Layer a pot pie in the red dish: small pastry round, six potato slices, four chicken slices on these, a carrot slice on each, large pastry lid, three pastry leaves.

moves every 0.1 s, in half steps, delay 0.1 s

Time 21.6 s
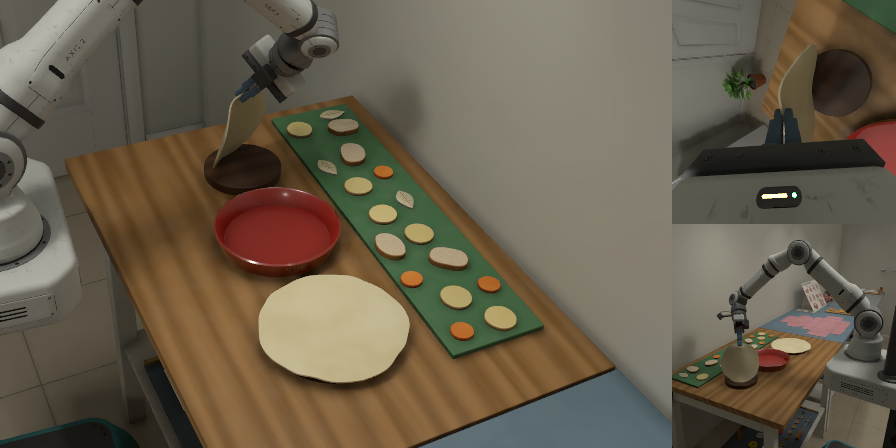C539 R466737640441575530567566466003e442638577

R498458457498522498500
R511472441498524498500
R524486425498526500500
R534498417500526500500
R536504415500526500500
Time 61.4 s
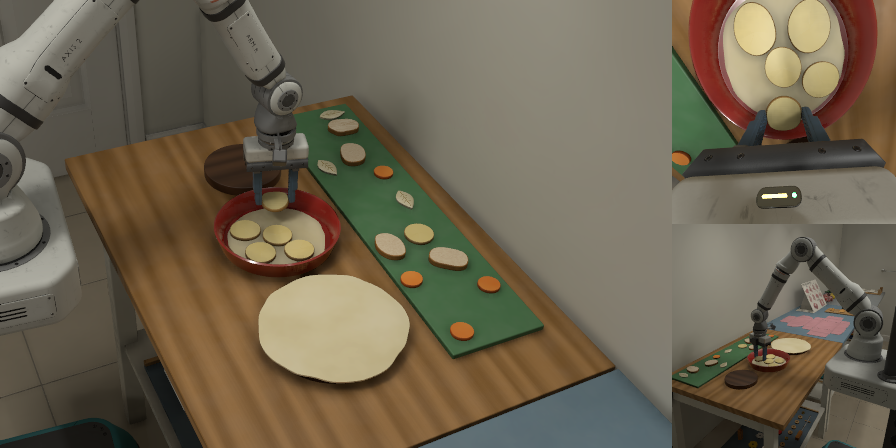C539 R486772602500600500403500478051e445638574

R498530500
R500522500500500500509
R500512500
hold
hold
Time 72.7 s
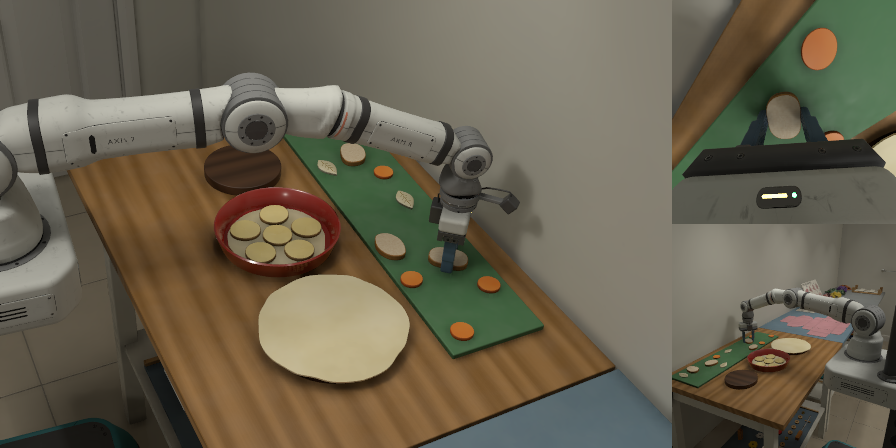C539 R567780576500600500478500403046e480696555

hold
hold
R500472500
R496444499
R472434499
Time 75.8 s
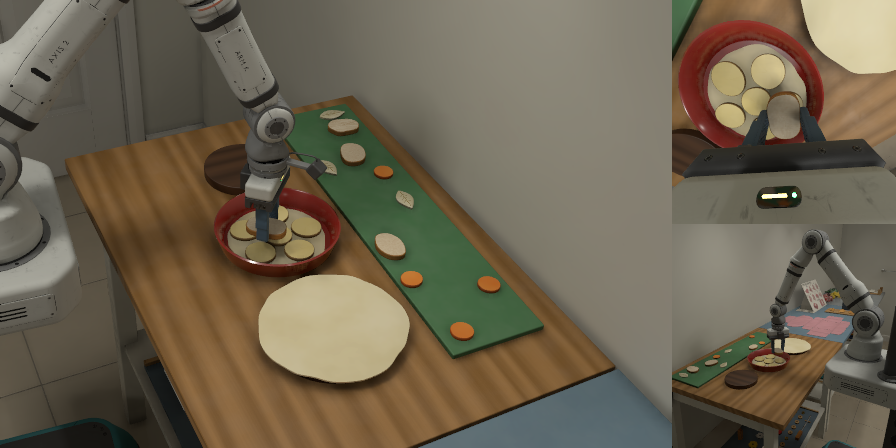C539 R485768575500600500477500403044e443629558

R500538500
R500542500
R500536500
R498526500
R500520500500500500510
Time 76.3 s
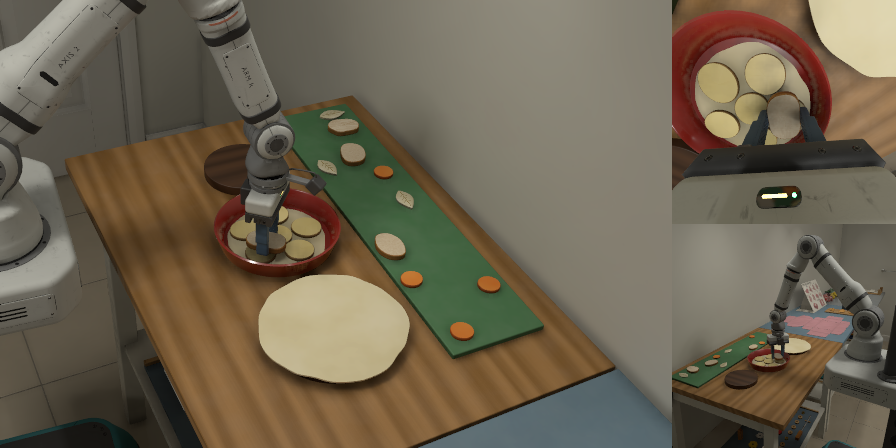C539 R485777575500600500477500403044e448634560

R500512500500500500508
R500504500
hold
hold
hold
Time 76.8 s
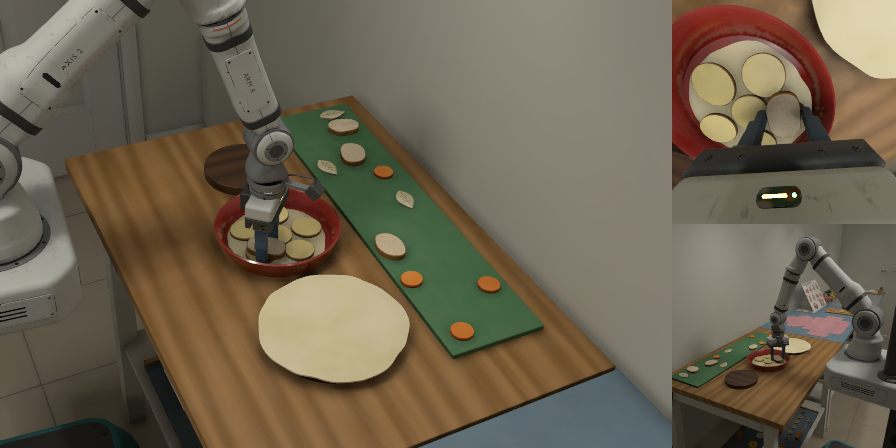C539 R485779575500600500477500403052e450636561

R500464500
R506430499500502500507
R534428502500514500500
R564454508500526500500
R587484512500532500500
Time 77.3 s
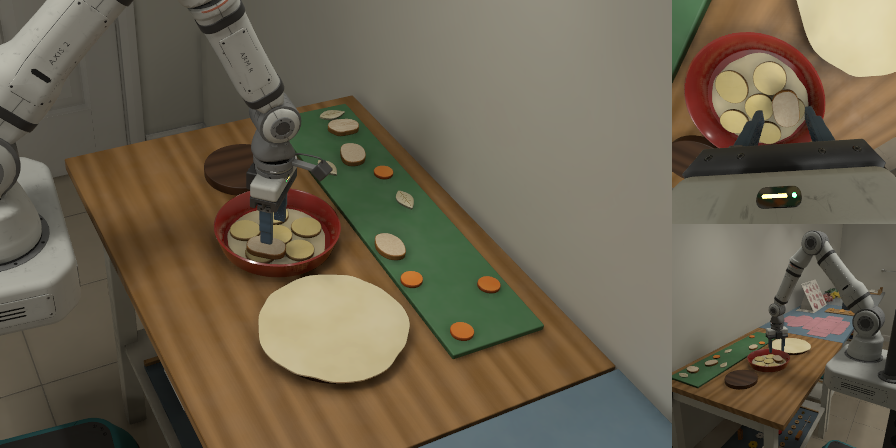C539 R488768575500600500473500404059e445630558

R592502511500536500500
R594510509500538500500
R595512512500538500500
R597512512500538498500
R595510512500538498500
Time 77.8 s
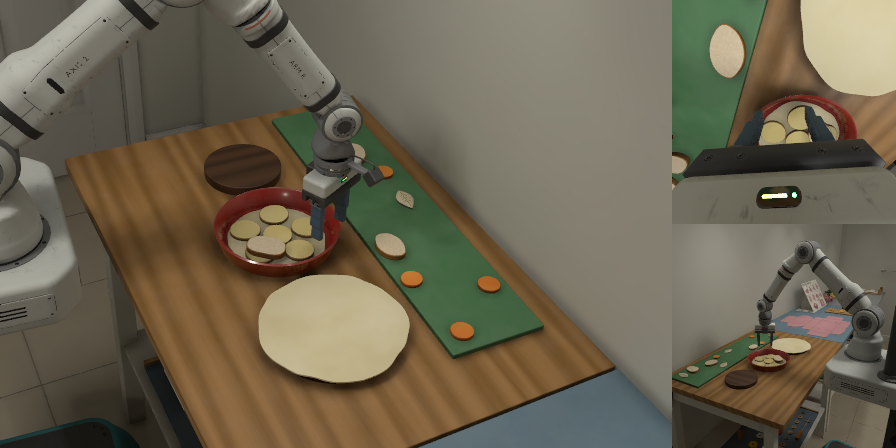C539 R514768579500600500441500419059e455640558

R593510511500536500500
R592512511500536500500
R582510509500532498500
R564506508500526498500
R536502505500514498500
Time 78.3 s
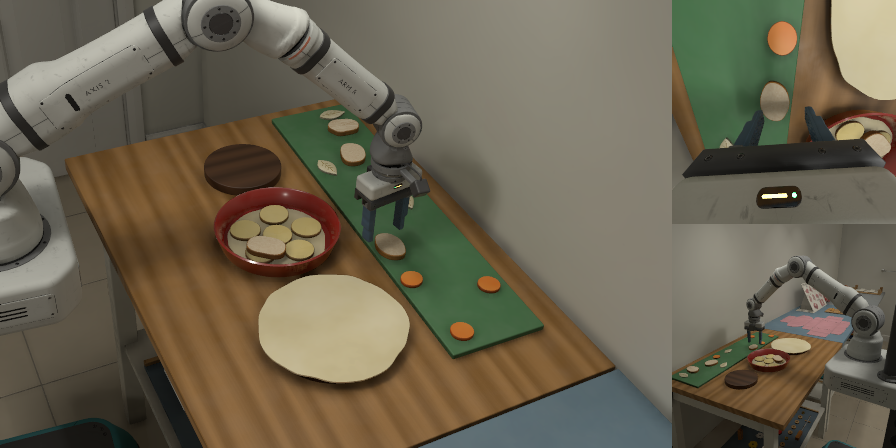C539 R538770581499600500418500442059e466656559

hold
hold
R498500500
R500504500500500500497
R500518500500500500496
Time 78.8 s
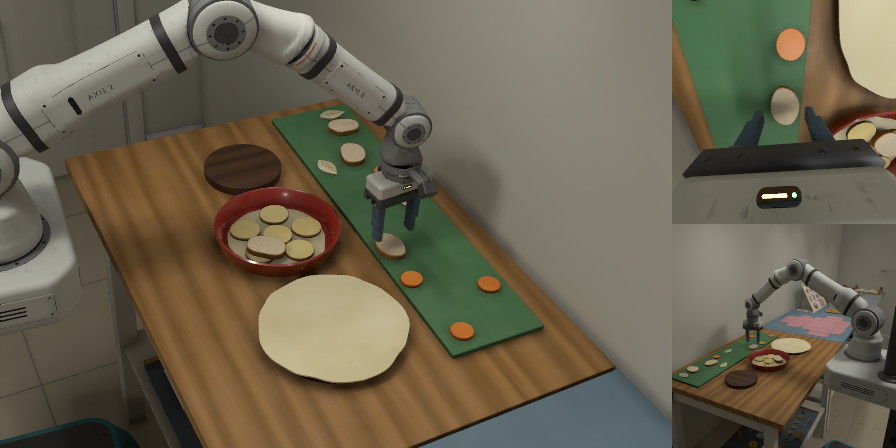C539 R541771582500600500416500445059e468660559

R498534502
R496544501500502500500
R496542501
R498526500
hold
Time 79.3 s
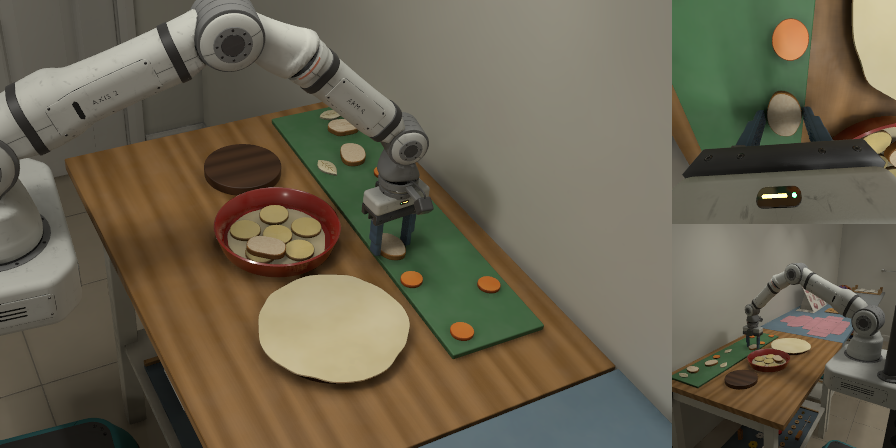C539 R540779582500600500416500446055e470665560

R500500498500500500503
R500500500500500500497
hold
hold
hold
R498500500500500500497
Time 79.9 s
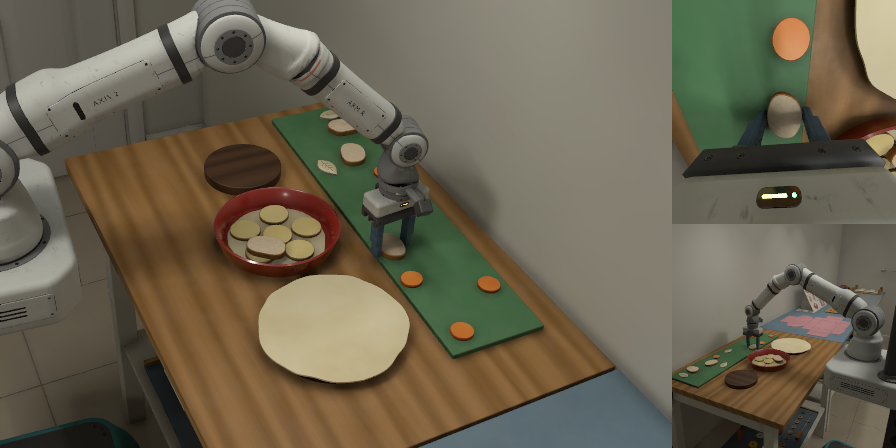C539 R541780582500600500416500446052e471665560

hold
R498500500498500500497
hold
hold
hold
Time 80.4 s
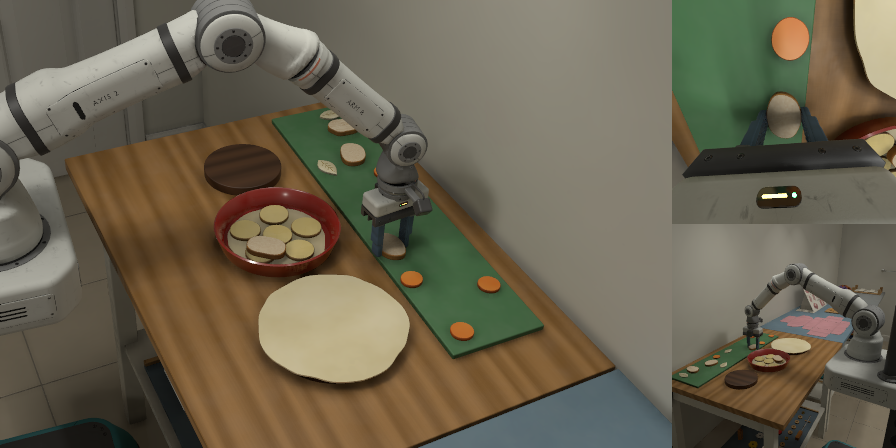C539 R540780582501600500416500446047e471665560

R500470500
R494440501
R464432506
R431448511
R408472515
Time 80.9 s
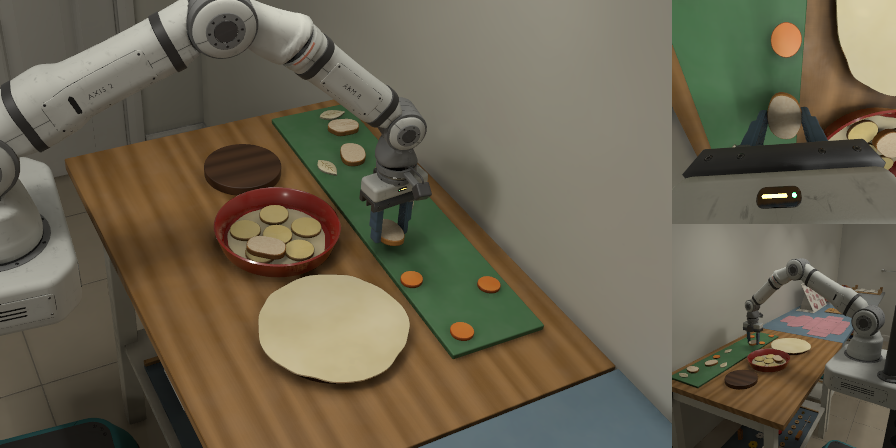C539 R537771582500600500416500446047e467657560

R397490517
R393500517
R393500519
R391500518
R391500518
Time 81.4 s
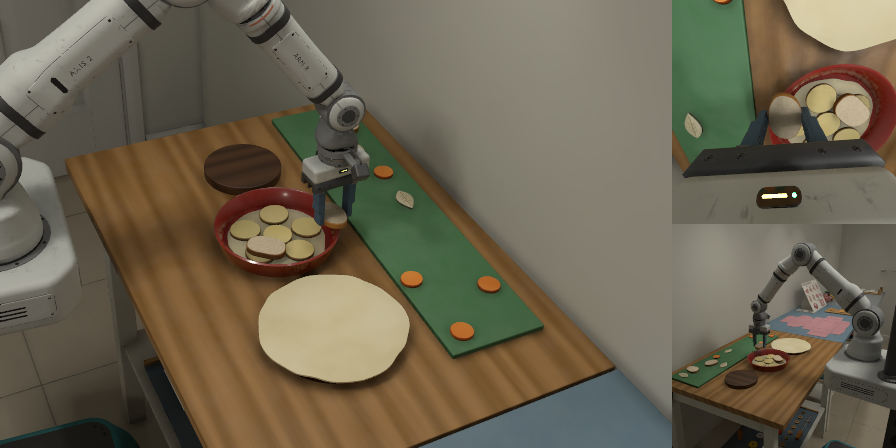C539 R511768587501600499416500446047e454641563

R393500517
R395500517
R410500516
R429500511
R460500505
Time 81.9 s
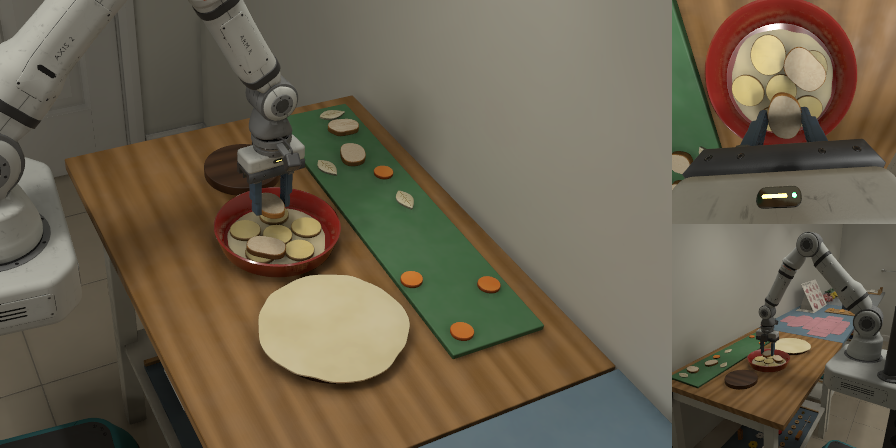C539 R483768592501600499416500446047e441631567

R486500501
hold
hold
R502522500
R500542500
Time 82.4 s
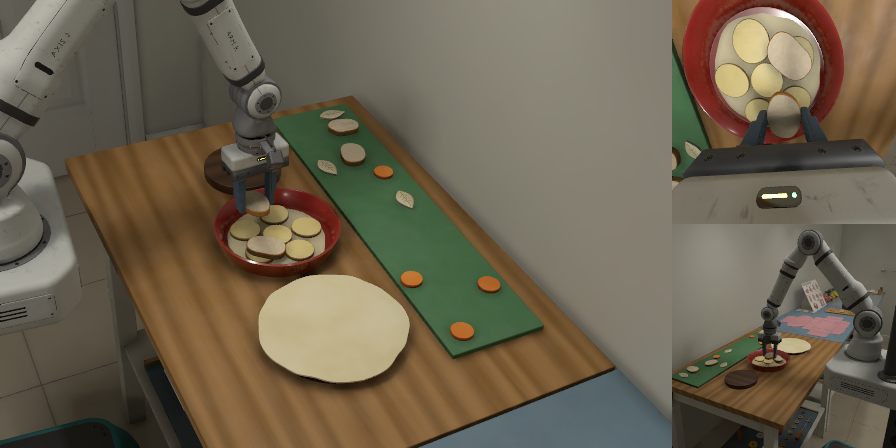C539 R478768593500600499416500446047e439630568

R500544500
R500532500502500500500
R500524500
R500520498500500500507
R500512500
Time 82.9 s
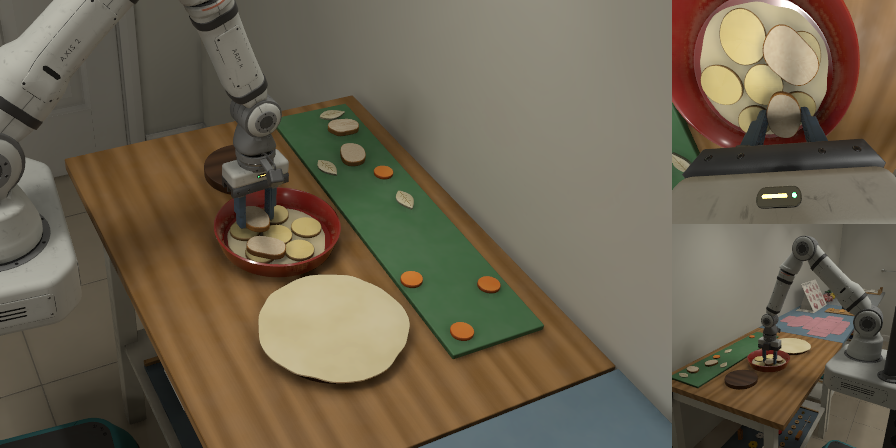C539 R478777593500600500416500446047e444636571

hold
hold
hold
hold
R502462500
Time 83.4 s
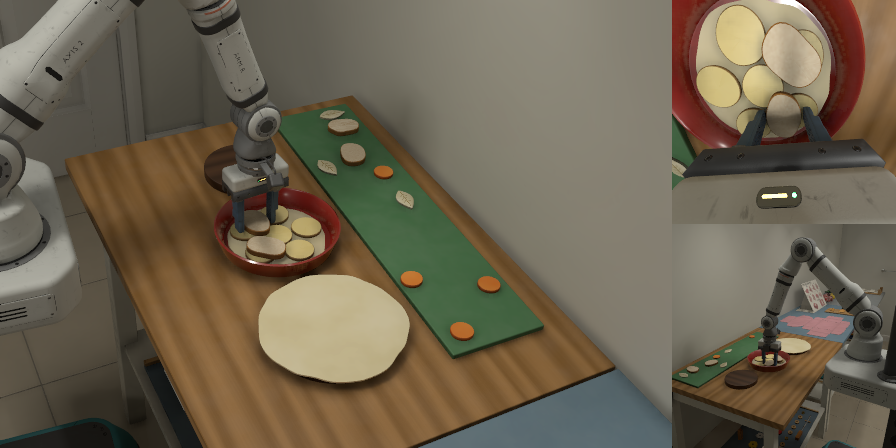C539 R478779593500600500416500446054e445637572

R505428505500500500508
R523426531500502500500
R542452559500504500500
R558482582500506500500
R563502589500506500500
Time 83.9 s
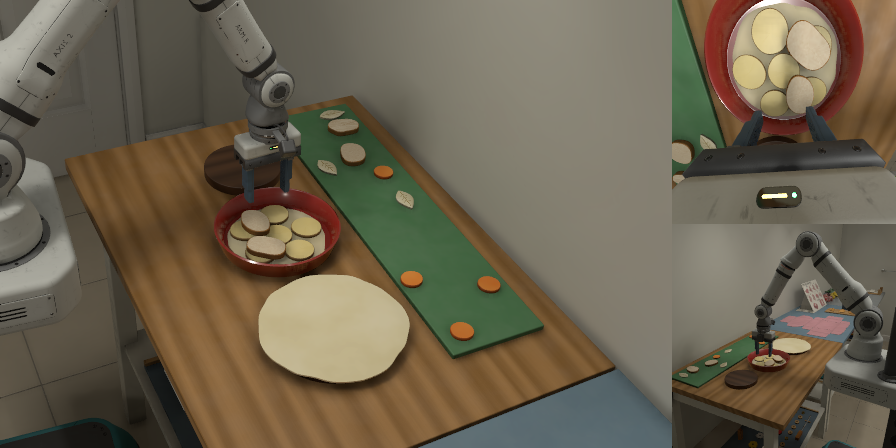C539 R485766601500600500415500448062e440631570

R565510589500506500500
R565510589500506500500
R565510589500506498500
R565510589500506498500
R565510589500506498500
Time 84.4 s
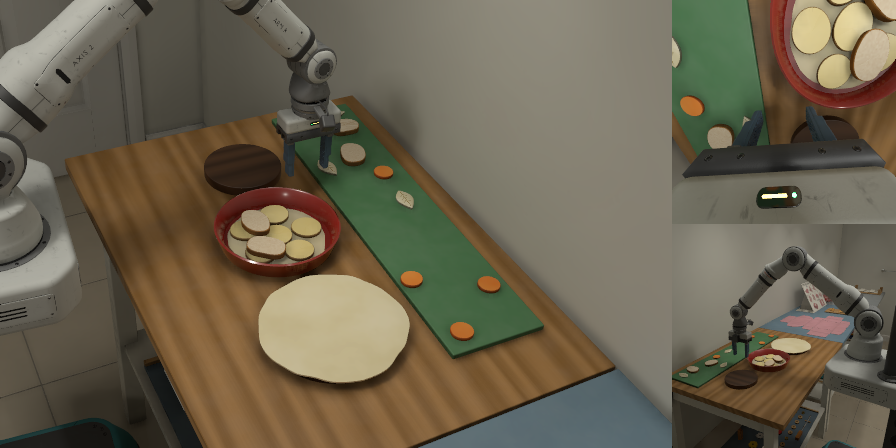C539 R502768625500600499412500453062e447646582

R565510589502506498500
R564510591502506500500
R563510589500506500500
R557508576500506498500
R544506559
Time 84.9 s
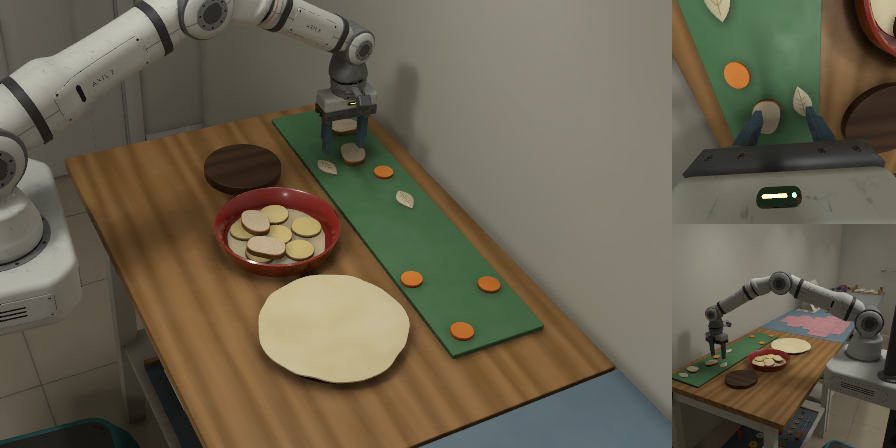C539 R519770648499600499409499458062e455671593

R524502535502502498500
hold
hold
hold
hold
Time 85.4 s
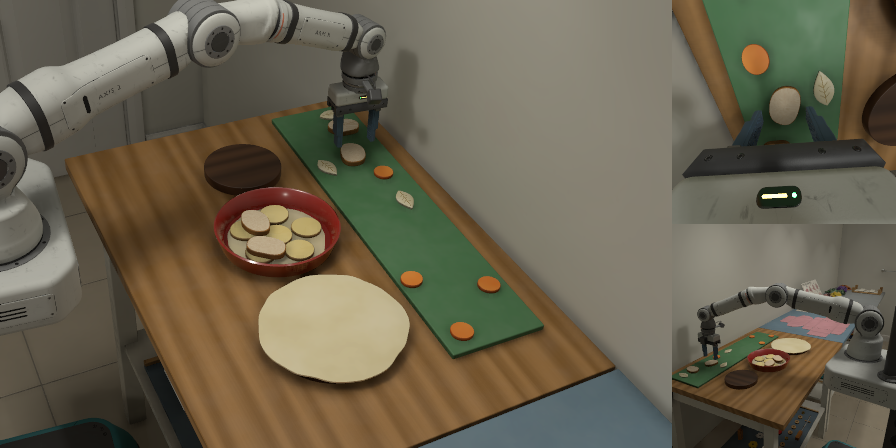C539 R523771655500600500409500459062e457685597

hold
R500516498500496500500
R500536500500492500500
R500546500500490500500
R500540500500490500500
R498524498
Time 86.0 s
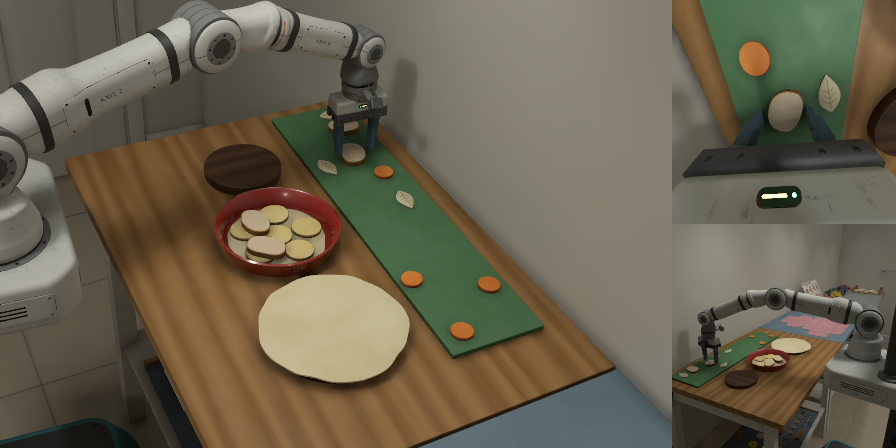C539 R523776655500600500410500456062e457688597

R500508500
R500500500500500500503
R500500500500500500497
hold
hold
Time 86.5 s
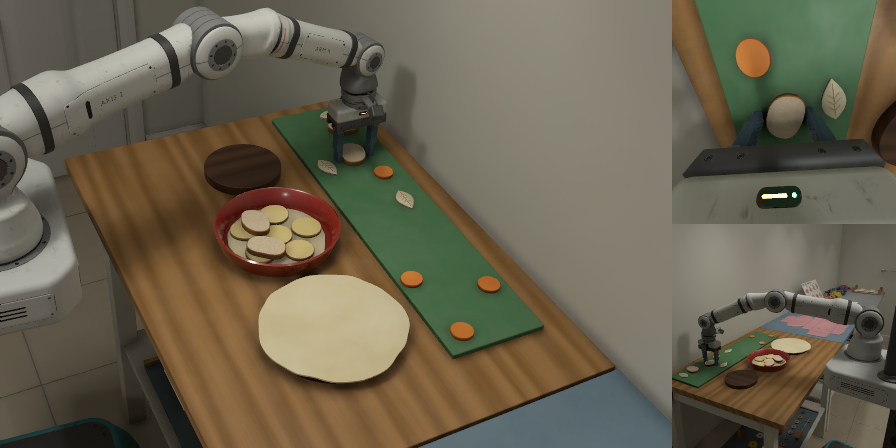C539 R523780655500600500412500453064e458691597

hold
R498500500500500500497
hold
R498500500500500500497
hold
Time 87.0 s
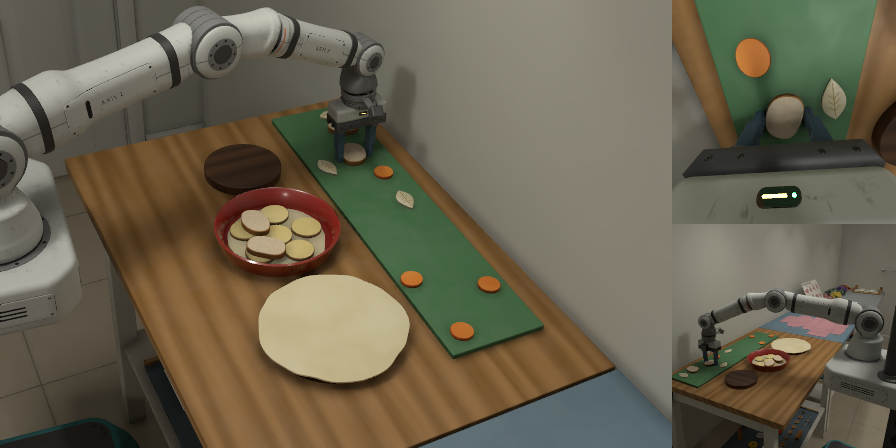C539 R523780655500600500412500453056e457690597

hold
R500500500500500500497
hold
hold
R500468498
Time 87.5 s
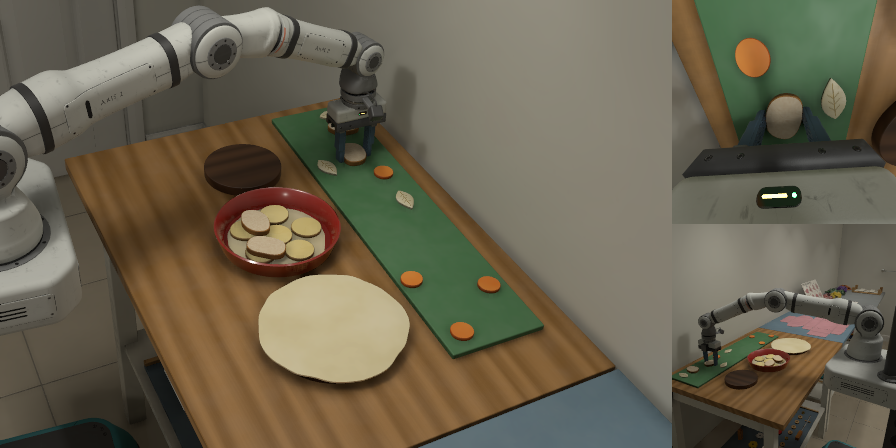C539 R523780655500600500412500453052e457690597

R497438493500496500500
R482432468500486500500
R463450436500474500500
R453472416500466500500
R448488409500462502500
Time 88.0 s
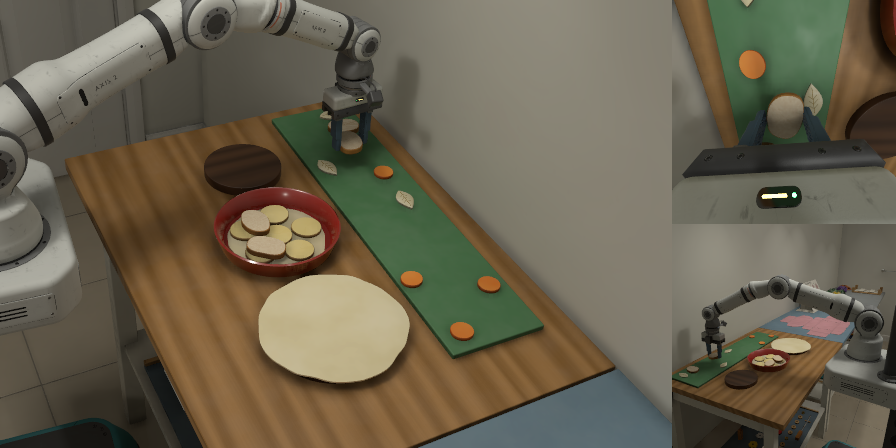C539 R520769648500600500417500444052e455672593

R446500407500462502500
R447502405500462502500
R445500404498462502500
R445500404498462502500
R444500406500462502500
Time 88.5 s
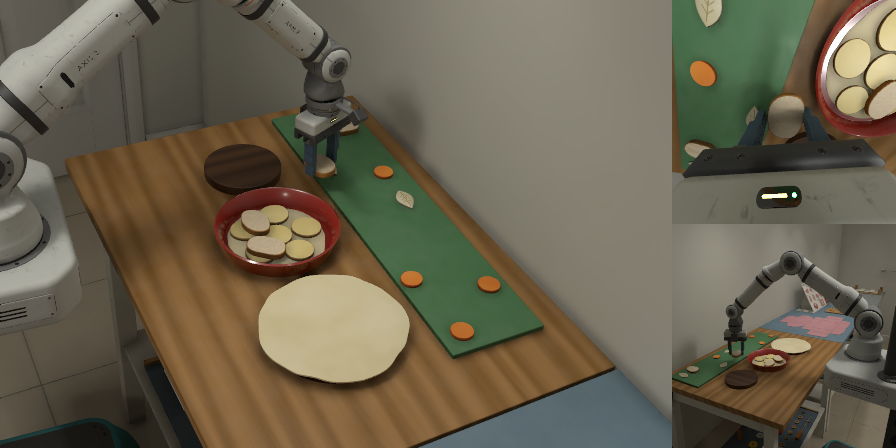C539 R506767623500600500441500419051e449648581

R448500407500462500500
R454500420500466500500
R463500438498474502500
R480500466498486502500
hold
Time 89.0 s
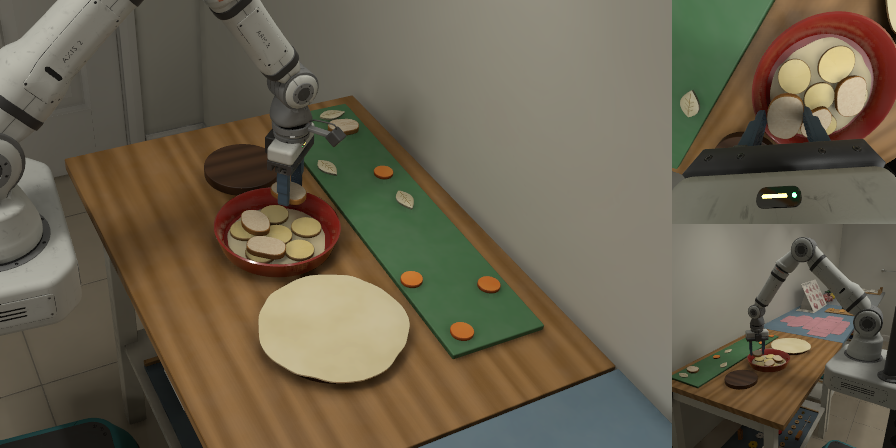C539 R493768601501600500469500405051e445636571

R500500498
R500500500
R500502500
R500520500
R498540500
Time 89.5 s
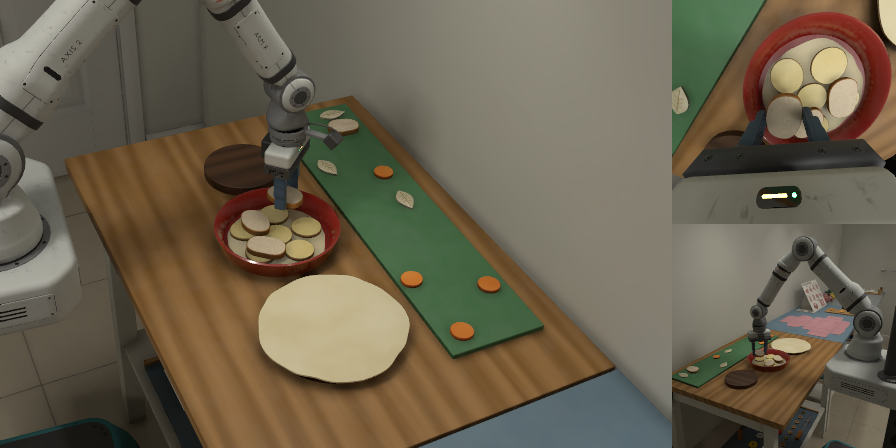C539 R492769600500600500471500404051e445636571

R498544500
R500534500
R500526500
R500520500502500500508
hold
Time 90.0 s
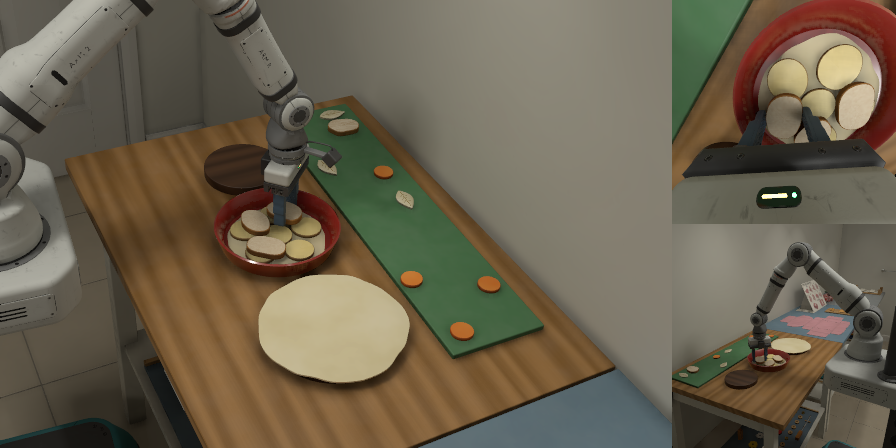C539 R492778600500600500471500404051e449642573

hold
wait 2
R500500500
hold
hold
R500464500
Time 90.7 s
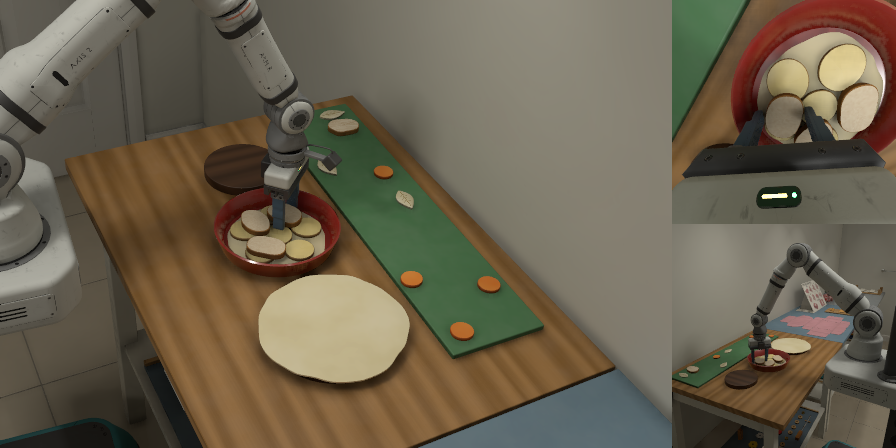C539 R492779600500600500471500404059e450643573

R503432507498498498500
R510428532499496494500
R521450563500492492500
R530478587498490491500
R535496598498488489500
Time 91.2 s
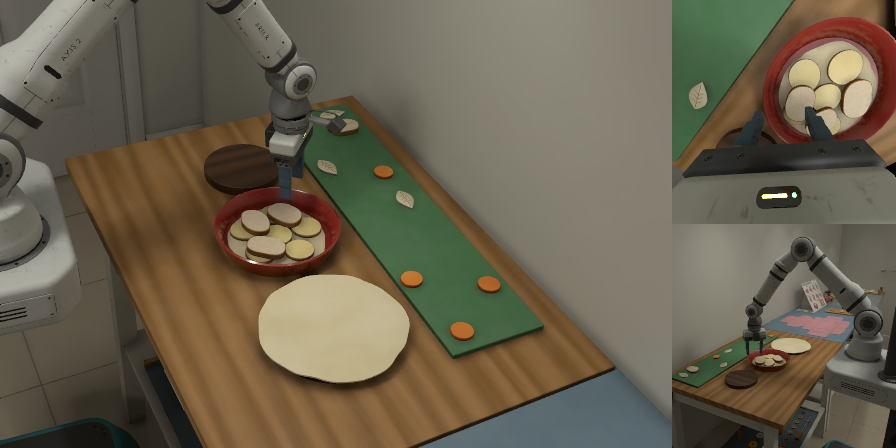C539 R495765609504600500475501403059e444636573

R534506602498488487500
R536508602499488486500
R536508602501488486500
R534508602501488486500
R534508600498488487500
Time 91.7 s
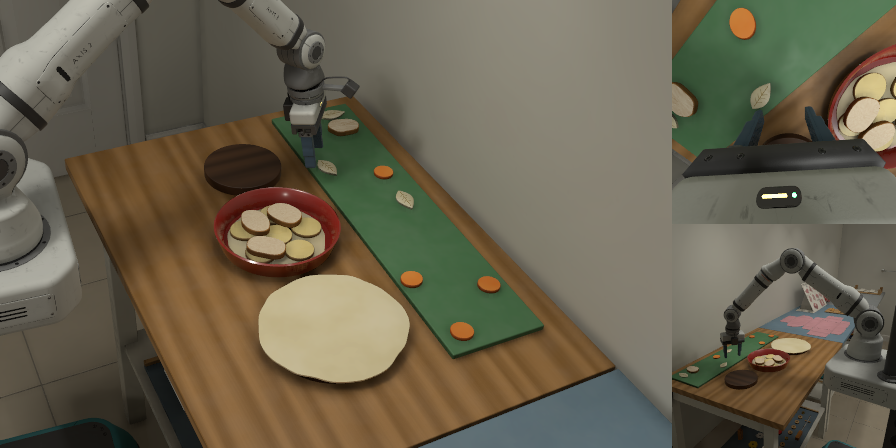C539 R505767636516599499486501401059e444648587

R536508602498488487500
R536508602501488486500
R534506602501486486500
R534506600499486486500
R534506600498488487500
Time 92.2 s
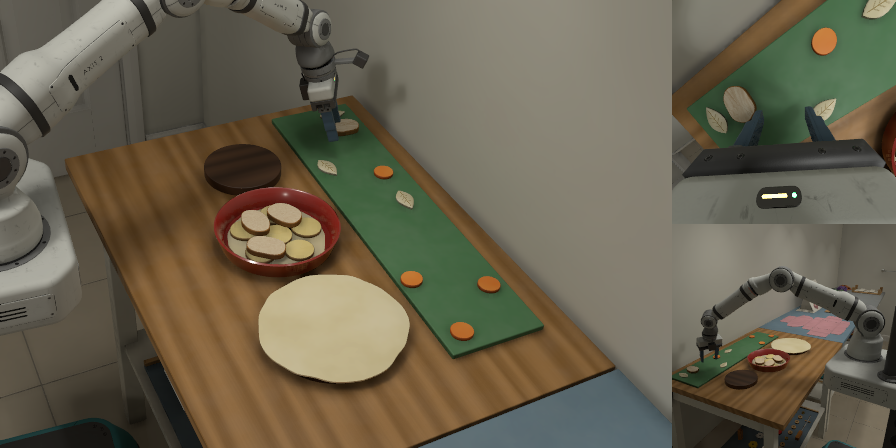C539 R513768660526597500496501400059e444666601

R531506585500490490500
R524504568502492490500
R513500537
hold
R502498500
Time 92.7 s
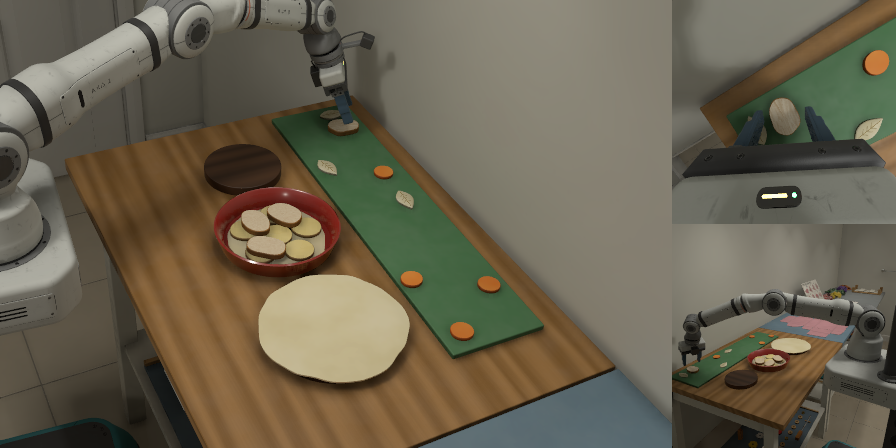C539 R520770680534594501504500400059e444689609

hold
hold
R498518500500498500500
R498536500
R498546500
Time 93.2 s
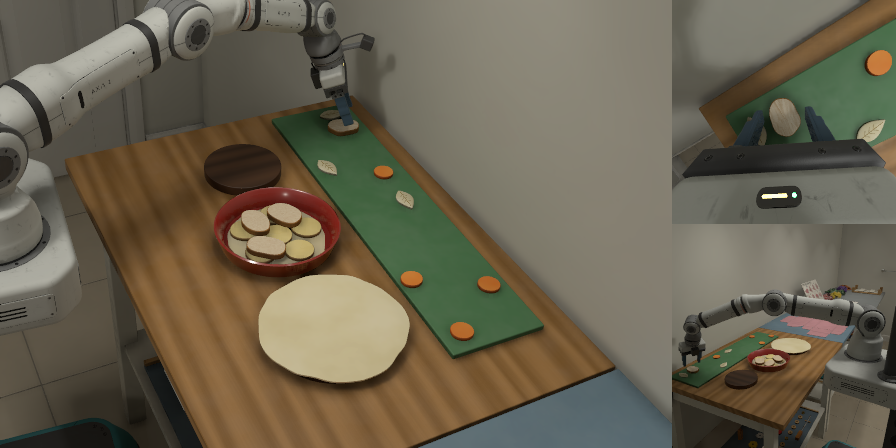C539 R520772680534594502505500400059e444689609

R500542502
R500524500
R498510500
R500502500500498500497
hold
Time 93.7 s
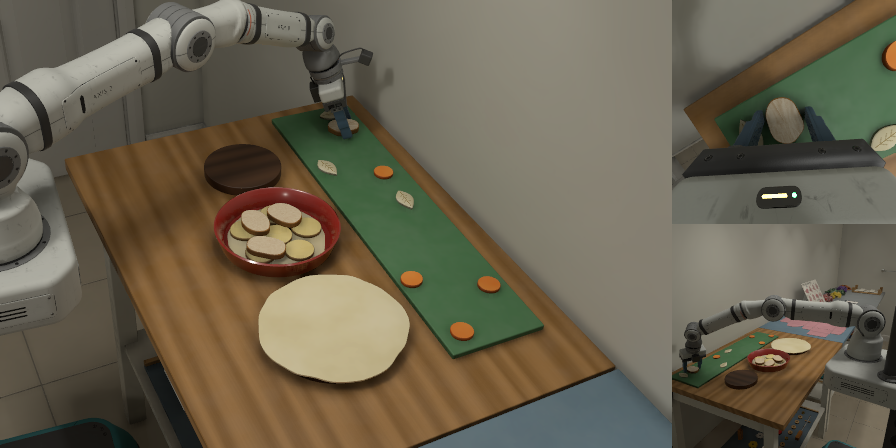C539 R520779680534594502505500400059e445695610

hold
hold
R500502498498500500497
hold
R500502498500500500497
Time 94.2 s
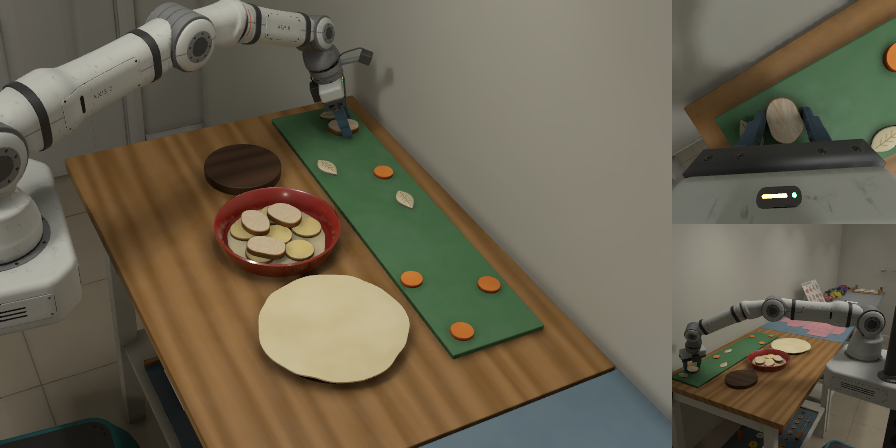C539 R520779680534594502506500400054e445695610

hold
R500502498498500500497
hold
hold
hold
R498470498
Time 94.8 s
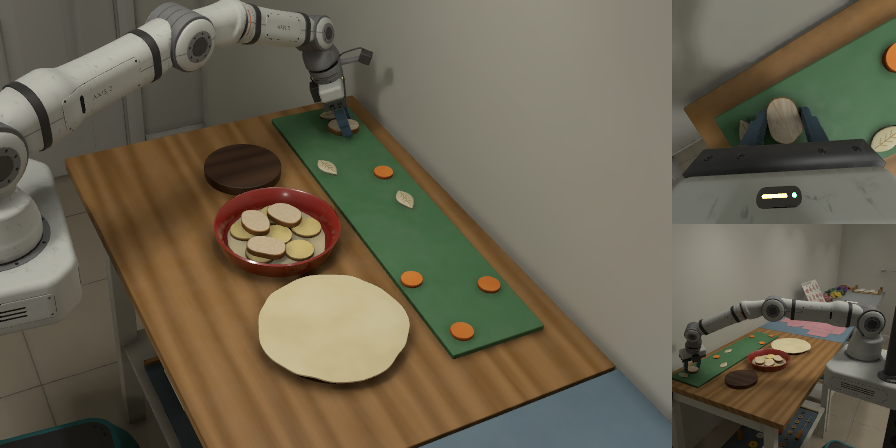C539 R520779680535594502506500400049e445695610

R500442492500502500500
R494432466500506500500
R486448432500510500500
R483468407500512500500
R481488395500512502500
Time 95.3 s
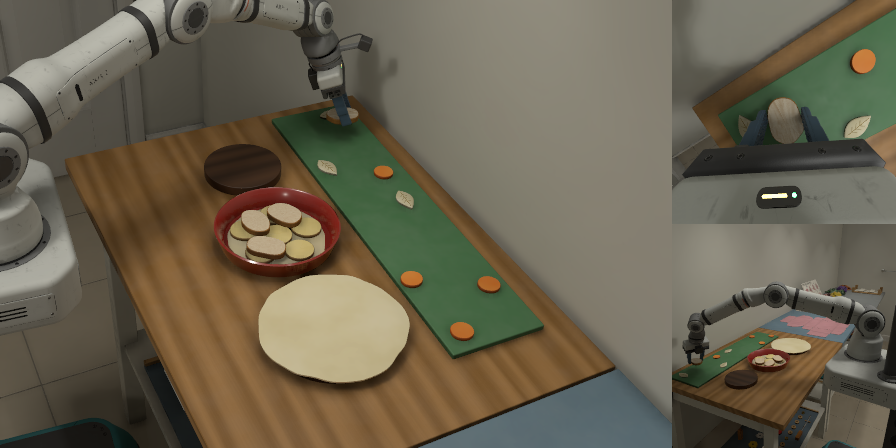C539 R519768673535594501502500400049e444677607

R480500390500514502500
R480502390500514500500
R480500390500514500500
R479500392498514502500
R481500393498514502500
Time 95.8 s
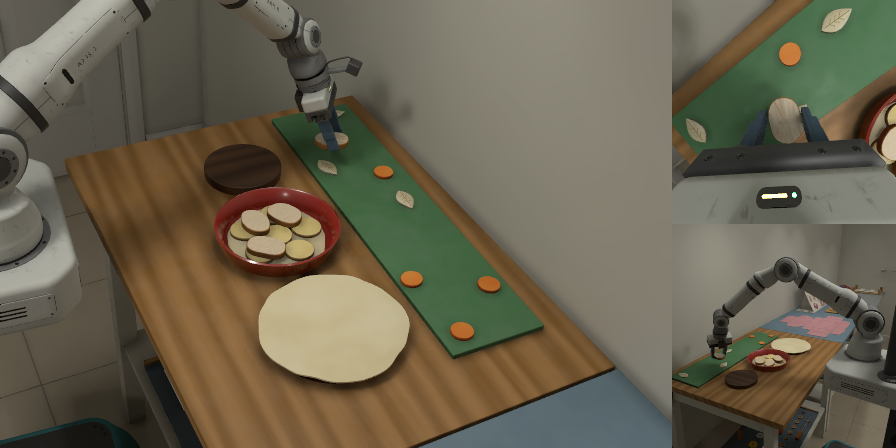C539 R513766644535594497490501401049e443654594

R481500393500514500500
R480500390500514500500
R480500390498514502500
R479500392498514502500
R479500392500516500500
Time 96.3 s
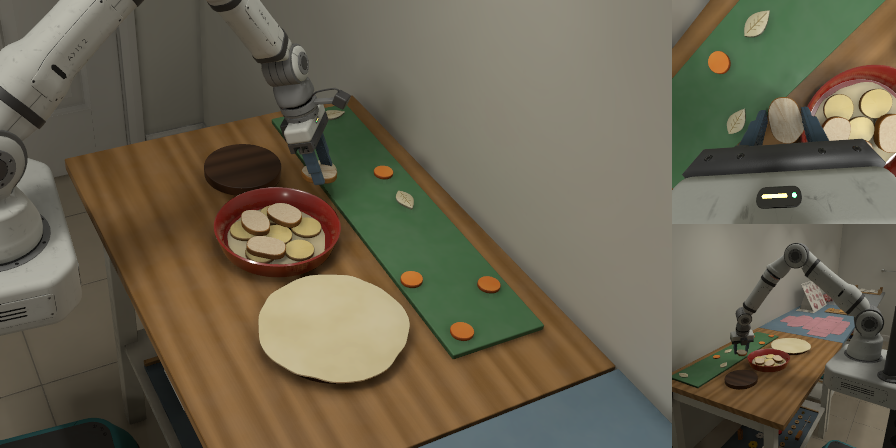C539 R508767616534594492477500403049e443642582

R479500392500516500500
R481500395500514500500
R484500410498512500500
R487500428498508500500
R493500462
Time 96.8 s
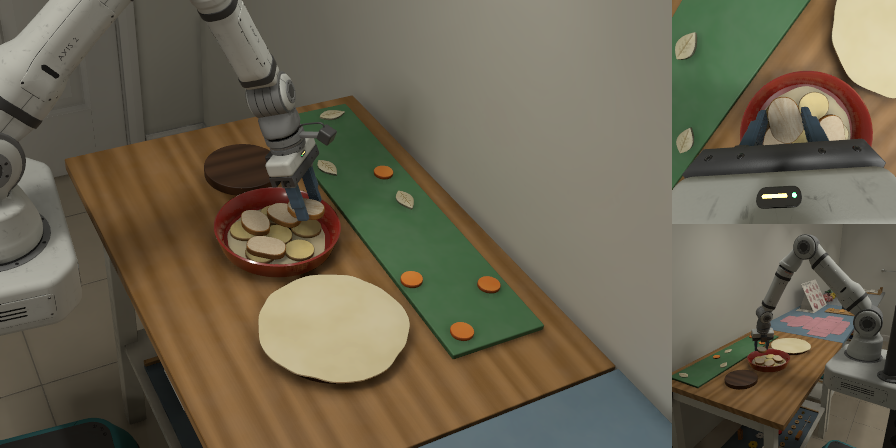C539 R503767590533594489466501406049e443634570

R496500487500502502500
hold
R500500500
R500502500
R500520500
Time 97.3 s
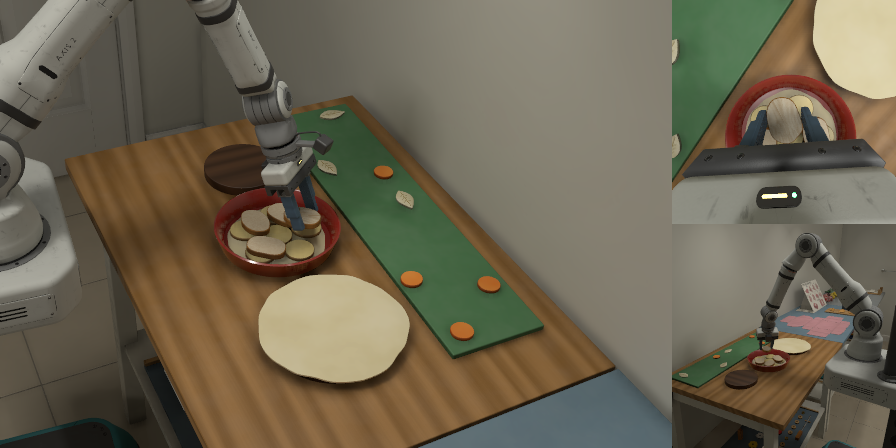C539 R502767583532594487463500407049e443633567

R500540500
R502544500
R500534500
R500524500
R500518500500500498508
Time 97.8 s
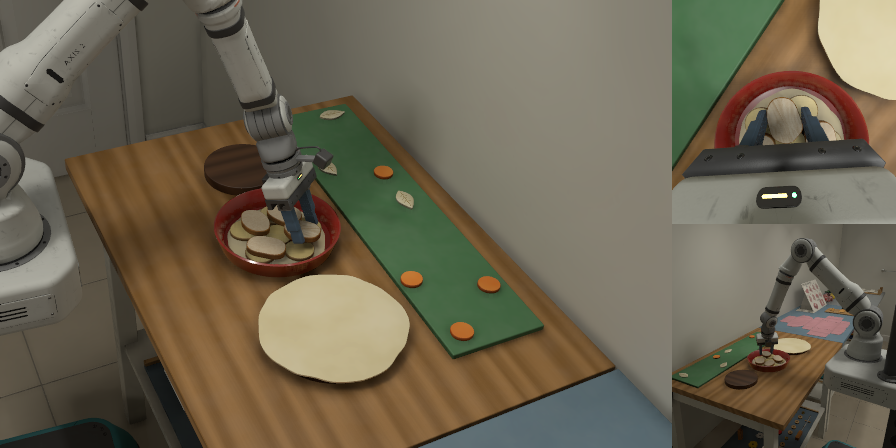C539 R502776583531594487463500407049e448638570

R500510500
R498504500500500500500
hold
hold
hold
